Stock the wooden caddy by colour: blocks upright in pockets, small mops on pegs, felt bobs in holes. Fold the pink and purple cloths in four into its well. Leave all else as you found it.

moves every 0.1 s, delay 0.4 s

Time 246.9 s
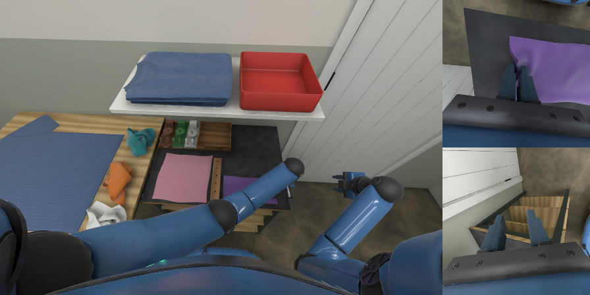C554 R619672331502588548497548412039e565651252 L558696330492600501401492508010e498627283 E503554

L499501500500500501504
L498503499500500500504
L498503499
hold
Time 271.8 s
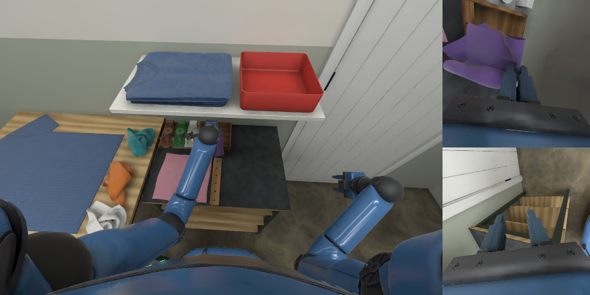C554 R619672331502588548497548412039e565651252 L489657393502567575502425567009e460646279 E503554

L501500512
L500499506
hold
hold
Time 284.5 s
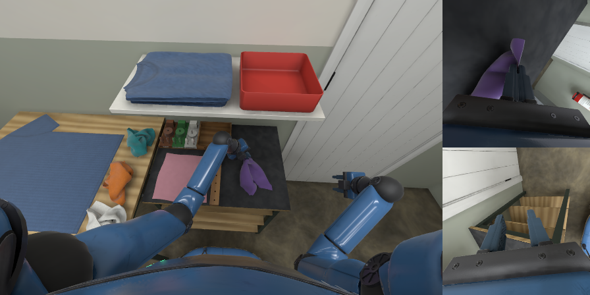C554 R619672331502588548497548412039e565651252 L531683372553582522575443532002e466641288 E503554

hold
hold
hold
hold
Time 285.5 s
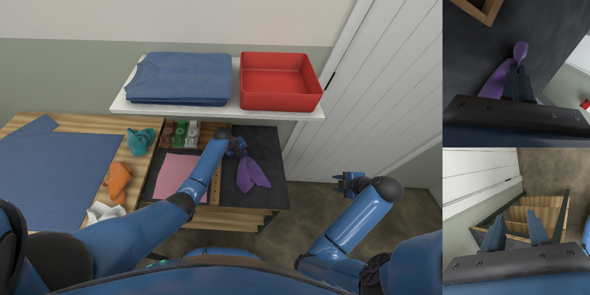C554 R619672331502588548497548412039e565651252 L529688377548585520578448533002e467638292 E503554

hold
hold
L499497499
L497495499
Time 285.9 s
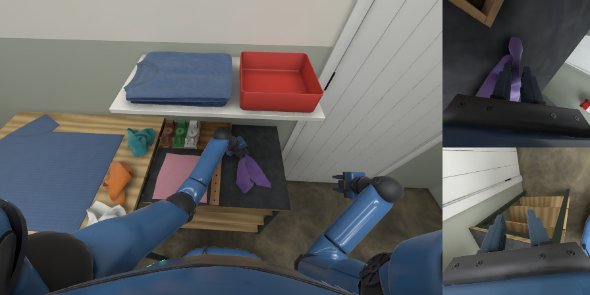C554 R619672331502588548497548412039e565651252 L529688377548585520578448533020e467638292 E503554

L497495499
L497495499
L497495499
L497495499500499500503
L497493499500497501500
L495490498499495503500
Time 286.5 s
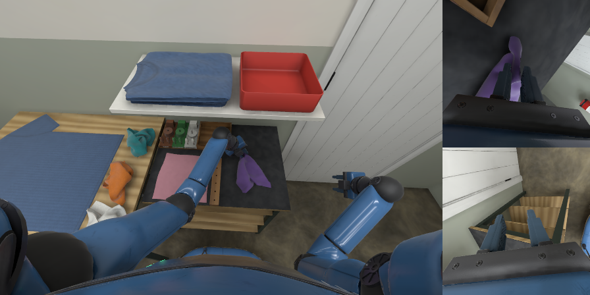C554 R619672331502588548497548412039e565651252 L528687376548585520578448533020e467638291 E503554

L492486497498492504500
L491483496497489505500
L492483495497487505500
L494485493497485504503
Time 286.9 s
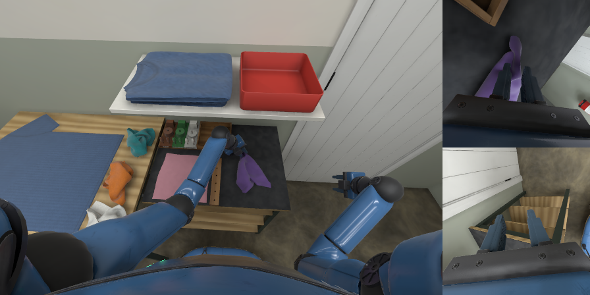C554 R619672331502588548497548412039e565651252 L526684376547586521578448535023e466639291 E503554

L497490489496484503500
L500494487496484503500
L502497486497484503500
L502498486497484502500
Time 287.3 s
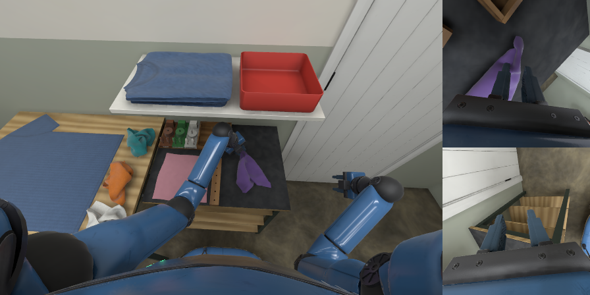C554 R619672331502588548497548412039e565651252 L523677374538589525575455549023e467640289 E503554

L502498486496484502500
L502498486496484502500
L502498486497484502500
L502498485497483502503
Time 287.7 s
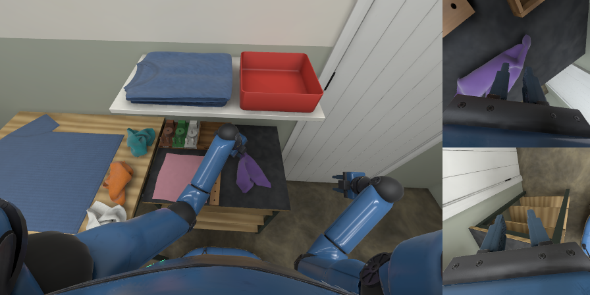C554 R619672331502588548497548412039e565651252 L523674369527592528562461568026e469641285 E503554

L502497485497483502500
L502497485497484502500
L502498485496484502500
L502498485496484502500
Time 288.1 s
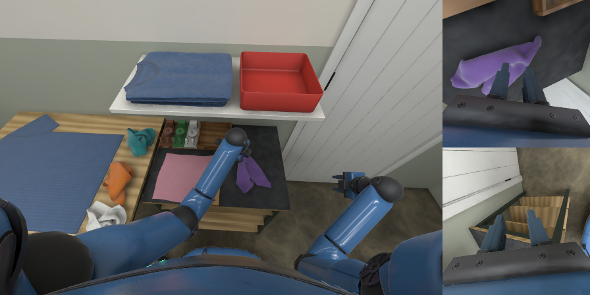C554 R619672331502588548497548412039e565651252 L524674363518594529544466583026e471642282 E503554

L502499485496484502500
L503501486496484501500
L503503486496484500500
L503505486495484499500
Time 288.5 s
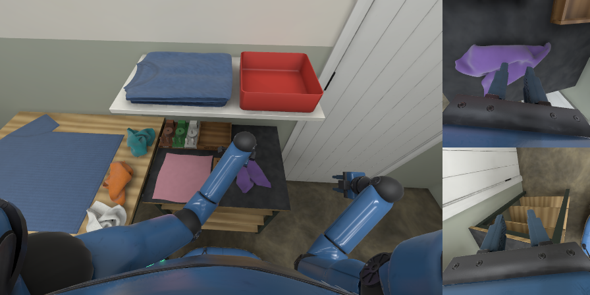C554 R619672331502588548497548412039e565651252 L524672356508596527522472593029e473642281 E503554

L503506485495485498500
L504506485495485498500
L503507486495484498500
L503507486495484498500
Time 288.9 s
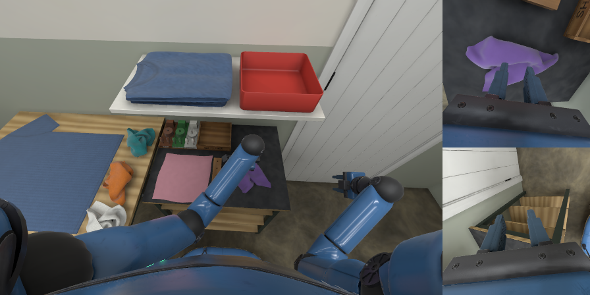C554 R619672331502588548497548412039e565651252 L526673350500597523499477597029e476641280 E503554

L504507486495484498500
L504507486495484499500
L503507485495484499500
L504506485495485498500
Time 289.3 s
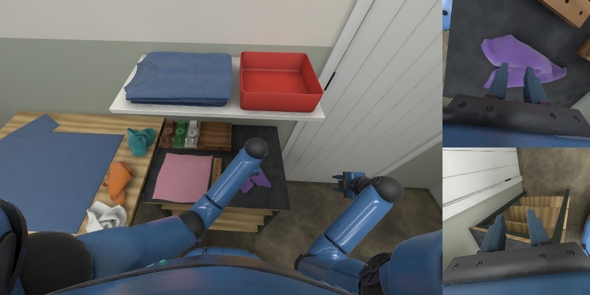C554 R619672331502588548497548412039e565651252 L527676344498599515475485596029e476642279 E503554

L503506487495486498500
L503505489496487498500
L502504491497490499500
L502503493497493499500
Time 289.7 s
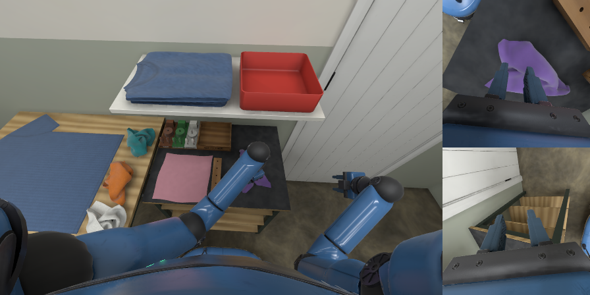C554 R619672331502588548497548412039e565651252 L529679337498600508452492587029e477642278 E503554

hold
L500500499500499500500
hold
hold
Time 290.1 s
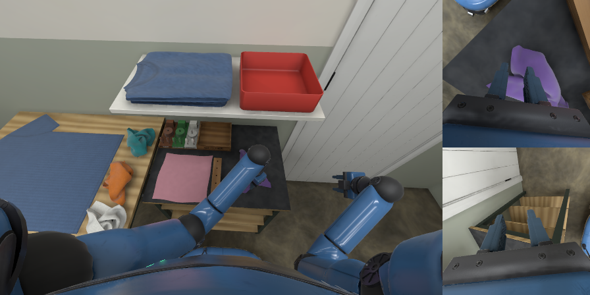C554 R619672331502588548497548412039e565651252 L530682332500600501435499576029e476642276 E503554

L500503501
L500508501
L500511500501500501500
L500513500
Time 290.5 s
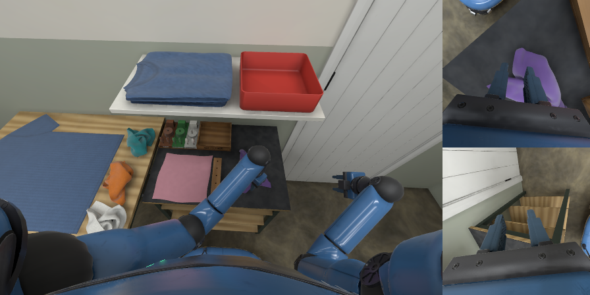C554 R619672331502588548497548412039e565651252 L531682331500600500433500574029e476642276 E503554

L500513500501500501500
L500513501502500501500
L500513501502500501500
L499513500501500501500
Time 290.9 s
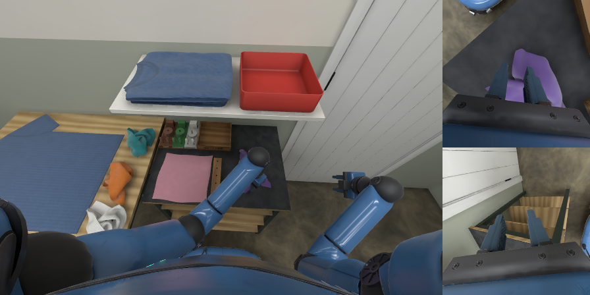C554 R619672331502588548497548412039e565651252 L531685332499600501433499574029e476643276 E503554

L499512500
L500510500501500501500
L500506501
L500503500
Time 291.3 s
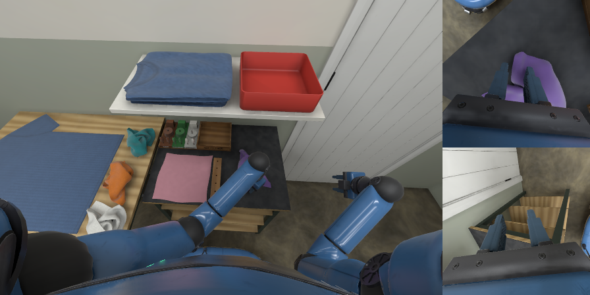C554 R619672331502588548497548412039e565651252 L531692332497600503433496574029e475643275 E503554

L500502500
L500502500
L500502500
L500502500
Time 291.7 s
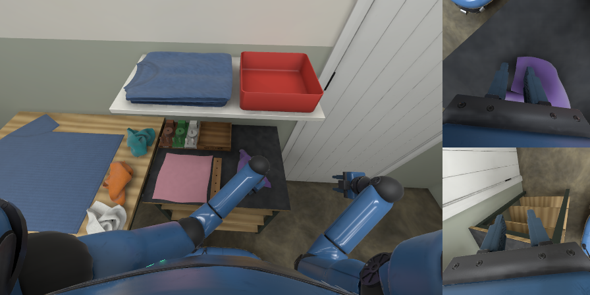C554 R619672331502588548497548412039e565651252 L531695332496600504433495574029e475643275 E503554

hold
hold
L500501500500500500497
hold
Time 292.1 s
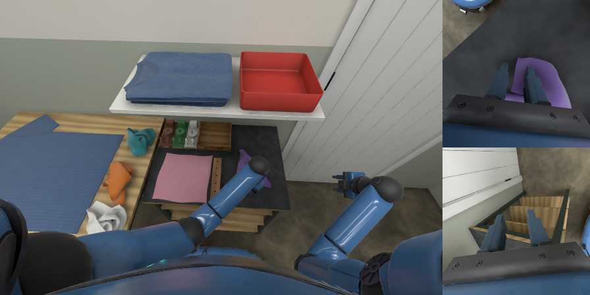C554 R619672331502588548497548412039e565651252 L531696332496600504433495574029e475643275 E503554

L499500500500500500493
L499500501
L499500502500500500496
L498500502
L498500502500500500496
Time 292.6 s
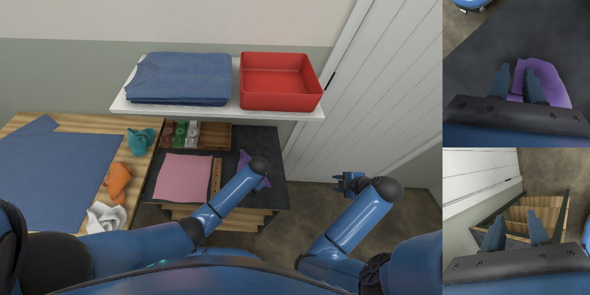C554 R619672331502588548497548412039e565651252 L531696332497600504433495574022e475643275 E503554

L498500502
hold
L499501501
L498501502
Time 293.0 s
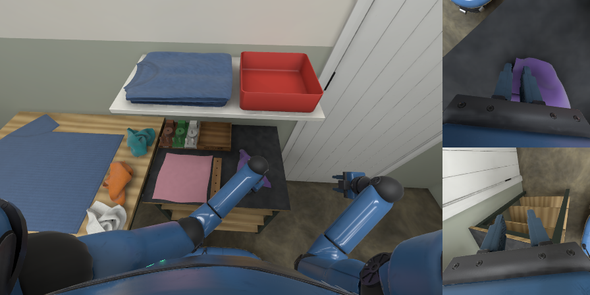C554 R619672331502588548497548412039e565651252 L530696333497600504433495574014e475643275 E503554

hold
hold
L499500501500500500496
L498500501500500500493
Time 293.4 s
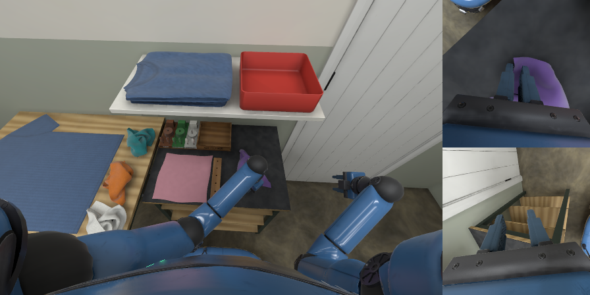C554 R619672331502588548497548412039e565651252 L529696333497600504433495574014e475643275 E503554

L498501502500500500493
L498500502500500500493
L498501502
L498502502
L498502502
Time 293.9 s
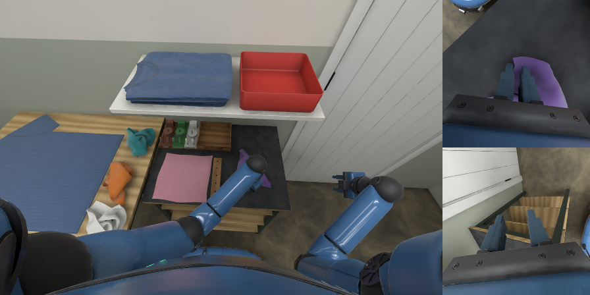C554 R619672331502588548497548412039e565651252 L529696334497600504433495574009e475643275 E503554

hold
hold
L499501501
L499500501
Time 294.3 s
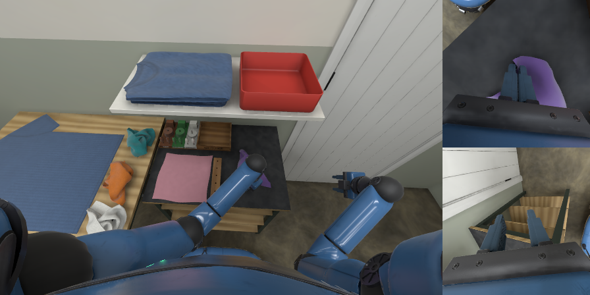C554 R620671329503588548495548412039e564651252 L529696335497600503435495576006e474643277 E503554

L499499501
L499498501
L499497500500500500495
L500497500
L500497500
L500497500
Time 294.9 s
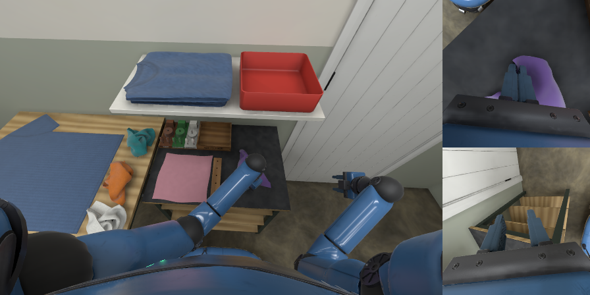C554 R619672331502588548497548412039e565651252 L528696335497600503433495574005e475643276 E503554

hold
hold
hold
hold
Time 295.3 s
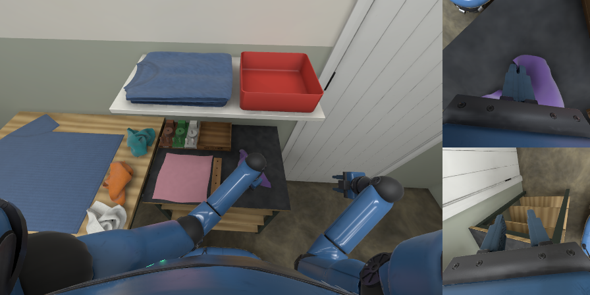C554 R619672331502588548497548412039e565651252 L528695335497600503433495574002e475643276 E503554

R495500500499500500500 L499498499501502500500
R488501501 L497496498501504501500
R481502502498500500500 L495494497501506501500
R476503502496500500497 L495492497502508501500
R472504503496500500500 L494492497502509502500
R470504504496500501500 L493492497502511502500
